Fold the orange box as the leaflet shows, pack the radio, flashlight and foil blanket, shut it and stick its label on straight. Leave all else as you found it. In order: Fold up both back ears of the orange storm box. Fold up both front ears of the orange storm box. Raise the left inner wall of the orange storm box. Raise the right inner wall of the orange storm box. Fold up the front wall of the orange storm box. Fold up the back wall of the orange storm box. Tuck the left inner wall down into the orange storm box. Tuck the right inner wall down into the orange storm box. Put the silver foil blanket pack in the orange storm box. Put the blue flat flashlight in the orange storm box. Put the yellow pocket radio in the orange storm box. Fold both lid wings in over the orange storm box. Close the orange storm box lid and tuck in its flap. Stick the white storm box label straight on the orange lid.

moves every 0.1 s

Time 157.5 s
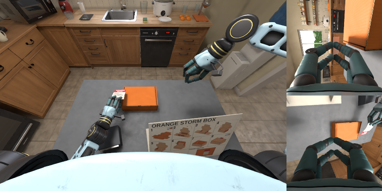C557 R551583330462593500407462500000t519492630i519505630m481506630r481493630e618532269 L461622324523517596500598483000t518504631i519492631m481492630r481504629e419603201 E500557

R481536514500500505500 L544506507
R478542517500500507500 L553507509m500510496
R477544518501500507500 L557507509
R476545517501500507500 L557507508
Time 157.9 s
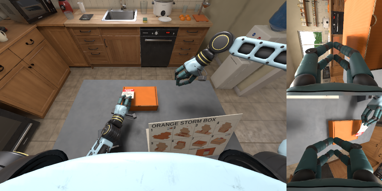C557 R544596335456590499410456500000t519492630i519505630m481506630r481493630e614535276 L477625327522517596500598483000t518504631i519492631m481492631r481504629e431608206 E500557

R475545517501500507500e484515524 L557506508e549509513
R475545517501500507500e482518526 L556507508
R475545518501500507500e480520526 L545505506
R475545518501500507500e480525524 L527503503
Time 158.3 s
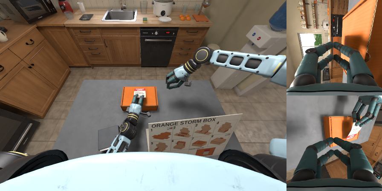C557 R536612341449586498414449499000t519492630i519505630m481506630r481493630e608541284 L495627330522517596500599483000t518504631i519492631m481492631r481504629e448610209 E500557

R475545518501501507500e479527523
R475545518501501507500e477530521
R479536514501501506500e480525517
Re488516509 Le499501501
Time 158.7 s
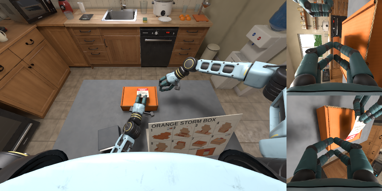C557 R529625347443582498418443499000t519492630i519505630m481506630r481493630e601550291 L498627330523517596500598483000t518504631i519492631m481492631r481504629e450611210 E500557

hold
R498502500
hold
hold
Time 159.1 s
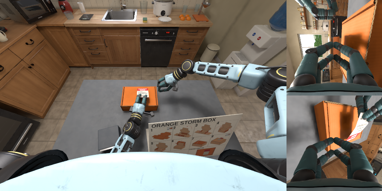C557 R527628348441581499419441499000t519492630i519505630m481506630r481493630e599552292 L498627330523517596500598483000t518504631i519492631m481492631r481504629e450610210 E500557

R499499499
hold
hold
L498500499
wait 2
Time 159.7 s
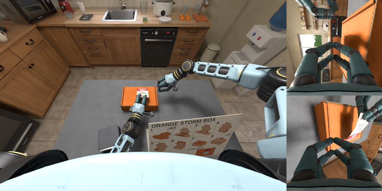C557 R527628348441581499419441499000t519492630i519505630m481506630r481493630e600552292 L498627330523517596500598482000t518504631i519492631m481492631r481504629e450611210 E500557

hold
R497500499 L499500499
R487501499 L499504501497500500500
R476502499 L498509504493500500500
R468502499 L498512504486500499500
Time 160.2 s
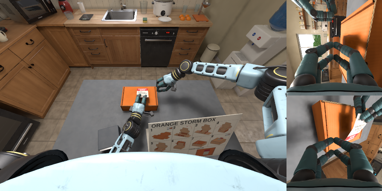C557 R523629348441581499419441499000t519492630i519505630m481506630r481493630e598552294 L497629331523520595500598480000t518504631i519492631m481492631r481504629e448612212 E500557

R464503499 L497512503480500499500
R464504499e477500514 L499513501474501500500
R465505499 L501513500470501500500
R466506499 L502512499469501500500
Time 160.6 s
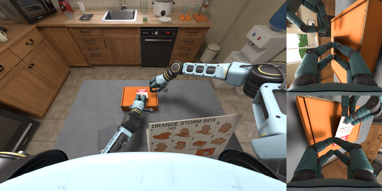C557 R513630348441581499419441499000t519492630i519505630m481506630r481493630e591553298 L497633332522540589501591459000t518504631i519492631m481492631r481504629e441615222 E500557

R466509499 L502509499471501500500
R469514499 L501506499477501500500
R473519498 L501504499484501500500
R482519498
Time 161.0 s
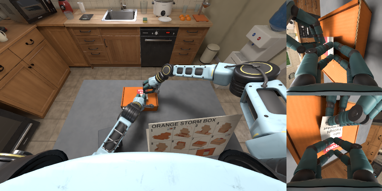C557 R502634348441581499419441499000t519492630i519505630m481506630r481493630e583556301 L497637332523565573501574433000t518504631i519492631m481492631r481504629e443616230 E500557

R491516498 L500501498
R497513498
R499511498
R500508499t500504498i500492496m500492496r500507496
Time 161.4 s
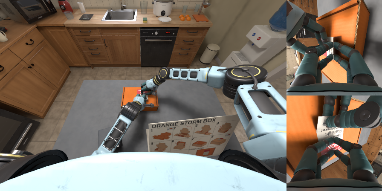C557 R499640348441581499419441499000t519494629i519506630m481506630r481494629e580560301 L498638332523569569501571429000t518504631i519492631m481492631r481504629e444617231 E500557

R500507499t500511495i500480489m500480489r500518490
Rt500517490i500470480m500470480r500526483
Rt500517491
Ri500470480m500470480r500525484
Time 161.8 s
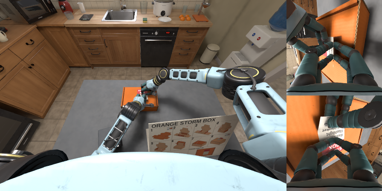C557 R499641348441581499419441499000t519496628i519505630m481507630r481497628e580560302 L497638332523569569500571429000t518504631i519492631m481492631r481504629e444617232 E500557

Rt500498503i500500501m500499501r500497503
Ri500499501 L499500499
Rt500499502m500498500r500498503
Rt500501499i500490495m500490495r500503499
Rt500509495i500477487m500477487r500514492
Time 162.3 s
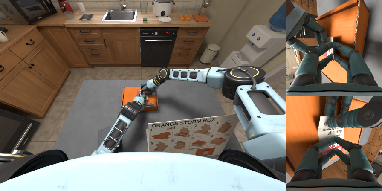C557 R499641349441581500419441499000t519496629i519508632m481509632r481497629e580560302 L497639332523569569501571429000t518504631i519492631m481492631r481504629e443617232 E500557

Rt500516491i500467479m500467479r500524484 L499500500
Rt500516491i500468479m500467479r500524484
Rt500515491i500469479m500469479r500523484
Rt500514491i500470479r500522484
Rt500513491m500470479r500521484 Lt500494497i500512494m500509496r500492495
Lt500498499i500506497m500504498r500496498
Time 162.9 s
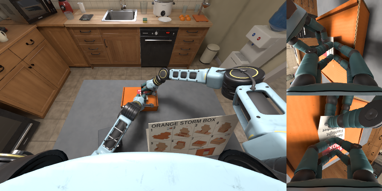C557 R499641349441581500419441499000t519497628i519506631m481508631r481499627e580561302 L497639332523568569501571430000t518504631i519492631m481492631r481504629e443617232 E500557

Rt500514492r500522485 Lt500501500i500499500m500499500r500501500
Rm500470479 Lt500504500i500496500m500497500r500503500
Rm500469479 Lt500506500i500494500m500495500r500505500
Ri500470479 Lt500514500i500489500m500489500r500513501
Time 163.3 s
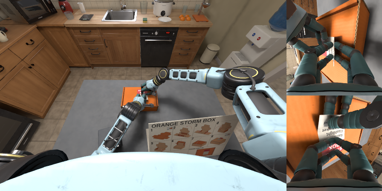C557 R499641349441581500419441499000t519497627i519506631m481507631r481498627e580561302 L497639332523568569501571430002t518507631i519489631m481490631r481507629e443617232 E500557

Lt500520500i500488500m500488500r500520501
Rt500515492i500469479r500523485 Lt500519499i500491500r500521501
Lt500514499r500520502
Lt500506500r500521502
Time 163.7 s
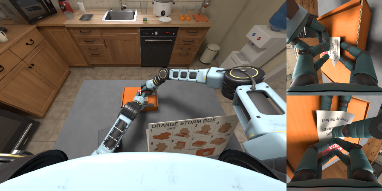C557 R499641348441581499419441499000t519497628i519506631m481507631r481498627e580561301 L497638333523568570501571430030t518524629i519478631m481479631r481516628e444617232 E500557

Lt500504501i500502500m500501500r500512503
Lt500498501i500507499m500507499r500501502
Lt500494500i500512497m500512497r500494500
Lt500493499i500513496m500513496r500492499
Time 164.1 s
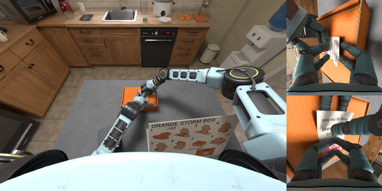C557 R499641348441581500419441499000t519497628i519506631m481507631r481498627e580561302 L497638332523568569500571430026t518523630i519481631m481481630r481515628e443617232 E500557

Li500509497m500508497r500495499
L499499499t500502501i500491502m500491502r500511503
L500496499t500504502r500515504
L500495499r500516504
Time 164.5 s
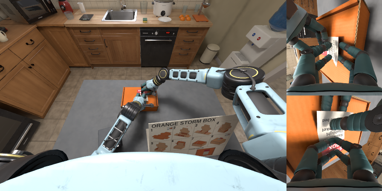C557 R499641349441581500419441499000t519497628i519506631m481507631r481498627e580561302 L497638332523568569501571430017t518519630i519486629m481486629r481513629e444617232 E500557

L500496498r500515503
L500497497r500514503
L500497495499500499500r500514502
L500497493
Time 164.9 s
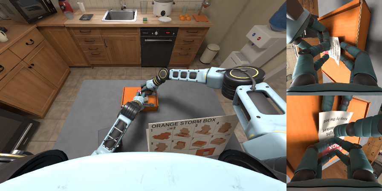C557 R499641348441581499419441499000t519497628i519506631m481507631r481498627e580560301 L497637332523568569500571430027t518522631i519478631m481479631r481520631e444617231 E500557

L500497491r500513501
R500502499 L500497492
Lr500510501
hold
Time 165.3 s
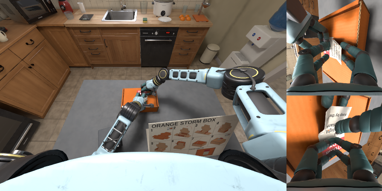C557 R499641348441581499419441499000t519497628i519506631m481507631r481499627e580561302 L498636330524568569501571429028t518522631i519478631m481479631r481525631e444616230 E500557

Lr500507501
Lr500505501
Lr500504501
hold
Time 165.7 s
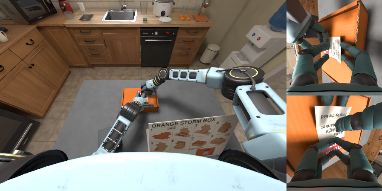C557 R499641348441581500419441499000t519497628i519506631m481507631r481498627e580561302 L498636330524569569501571429028t518522631i519478631m481479631r481526631e444616230 E500557

Lr500503501
L500500499r500502500
L500496494
R500501499 L498491487t500507500i500493500m500493500r500508500
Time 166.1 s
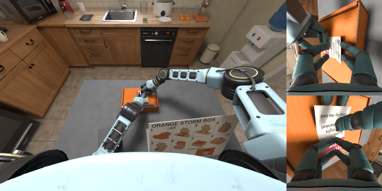C557 R499641348441581499419441499000t519497628i519506631m481507631r481498627e580561302 L498636330523569569501570429028t518522631i519478631m481479631r481526632e444616230 E500557

R500495499 L487486478t500518500i500481500m500481500r500518499
R500489499 L472484473500499500500t500526500i500474500m500474500r500522499
R500488499 L456484479t500520500r500517499
R500491496500499500500t500516492r500524485 L445485488500498500500r500509500
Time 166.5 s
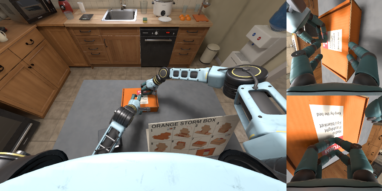C557 R499639348441581499419441500000t519497628i519506631m481507631r481498628e581559301 L492631323523569569501570429066t518542631i519460631m481460631r481543631e438615222 E500557

R500497483500497500500 L439487497m500494500
R500500472500496500500 L437487502500498500500
R500504474 L436487503500498501500
R500507483500498500500 L439487503501498501500
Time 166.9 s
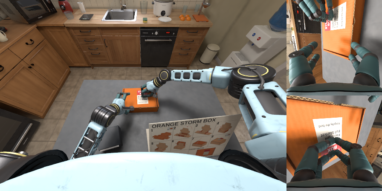C557 R499639342441581498419441497000t519497629i519506631m481507631r481498628e584558300 L470626322522569569503570429081t518548631i519452631m481451631r481549631e425613219 E500557

R500509493t500513493i500473483m500472483r500520487 L457491501
R500510497t500507497i500482490m500481490r500512494 L477495501
R501507499t500500499i500491496m500491496r500502499e495503502 L492498500
R501503499t500497501i500496498m500496498r500497501
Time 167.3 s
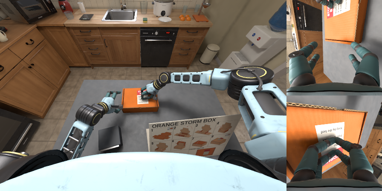C557 R499641340441581497419441496000t519497629i519507631m481508632r481498628e584559300 L459624322522569569503571429081t518548631i519452631m481451631r481549631e418610217 E500557

R501496499t500504498i500485492m500484492r500508496
R501489497t500512493i500474483m500473483r500518488
R501488487t500516491i500469479m500469479r500524484
R501492478
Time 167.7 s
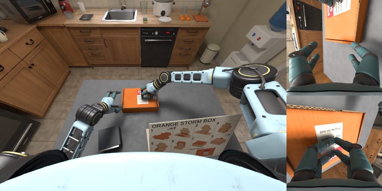C557 R499639339441581497419441496000t519496628i519506631m481507631r481497628e585557300 L459624322521569570503571429081t518548631i519452631m481451631r481549631e418610217 E500557

R501500479m500470480
R501506487
R500510495i500470480m500469480
R500511498t500516492r500524485
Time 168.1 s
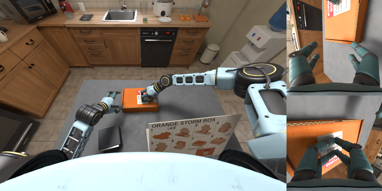C557 R500640334441581497419441496000t519496628i519506631m481507631r481498628e587556300 L459624322521569570503571429081t518548631i519452631m481451631r481549631e418610217 E500557

R500508499
Rt500510495i500477487m500477486r500516491
Rt500515492i500470480m500469479r500523485
Ri500469479
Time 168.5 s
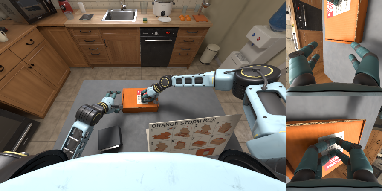C557 R500642334441581497419441496000t519497628i519506631m481507632r481499628e586557300 L459624322521569570503571429081t518548631i519452631m481451631r481549631e418610217 E500557

hold
Rt500515492m500468479r500523485
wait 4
L501500499
hold
hold
hold
R506484498m500469479e506487499 L493498502
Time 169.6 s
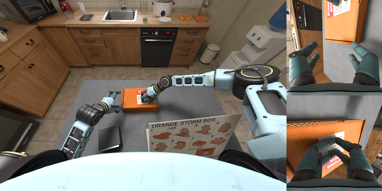C557 R500642334441581497419441496000t519497628i519506631m481508632r481499628e586557300 L459624322521569570503571429081t518548631i519452631m481451631r481549631e418610217 E500557

R513467498500500499500t500501499i500484490m500483490r500508495 L486496505
R528461497500500497500t500477504i500516501m500515500r500478504 L481494507
R542467495500501494500t500457503i500536501m500538500r500458504 L480493506
R553474494500501493500i500543501m500540500e534474478 L480493506
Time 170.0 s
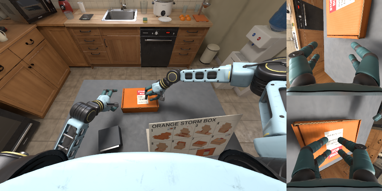C557 R510630333445583498417445497039t519469633i519524633m481526633r481475632e594549296 L453622325521569570503571429081t518548631i519452631m481451631r481549631e415609219 E500557

R557478494500501492500t500473499m500531499r500468500 L479493506
R559479495500501491500i500517498 L479494507
R558480495500501491500 L479494508
R558480495500501491500 L479494508
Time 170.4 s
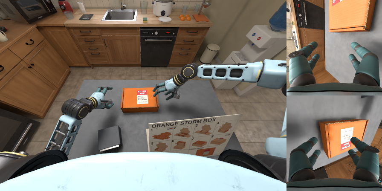C557 R527624332452587499413452498080t519451631i519548631m481547631r481453631e605542288 L447620327521569569503571429081t518548631i519452631m481451631r481549631e411608221 E500557

R558480494500501491500 L480494507
R559480494499501491500 L485495504
R556481494499502492500r500499500
R540487495499501494500
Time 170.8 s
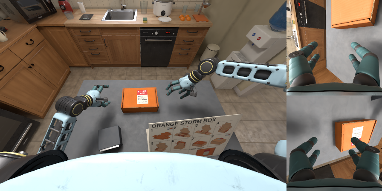C557 R546618331460592500408460499081t519451631i519548631m481548631r481452631e615540276 L441619329521569570503571429081t518548631i519452631m481451631r481549631e408607222 E500557

hold
hold
R501499500
hold
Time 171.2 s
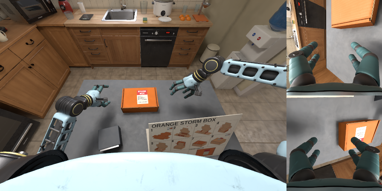C557 R552616331463593500407463500081t519451631i519548631m481548631r481452631e616540273 L441619329521569570503571429081t518548631i519452631m481451631r481549631e408607222 E500557

R500499499
hold
hold
R501499499 L500500498
hold
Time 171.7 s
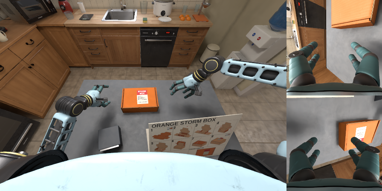C557 R552616331463593499407463500081t519451631i519548631m481548631r481452631e616540273 L441619329521569570503571429081t518548631i519452631m481451631r481549631e408607222 E500557

hold
hold
hold
R500500498
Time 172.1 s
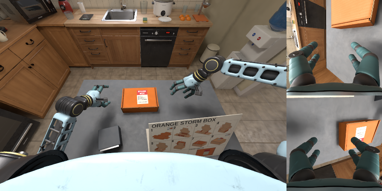C557 R552616331463593499407463500081t519451631i519548631m481548631r481452631e616540273 L441619329521569570503571429081t518548631i519452631m481451631r481549631e408607222 E500557

hold
L500499499
hold
hold
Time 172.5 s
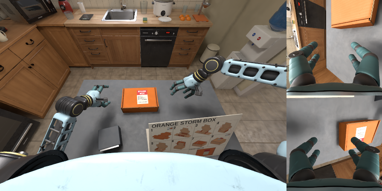C557 R552616330463593499407463500081t519451631i519548631m481548631r481452631e616540273 L441619329521569570503571429081t518548631i519452631m481451631r481549631e408607222 E500557

done
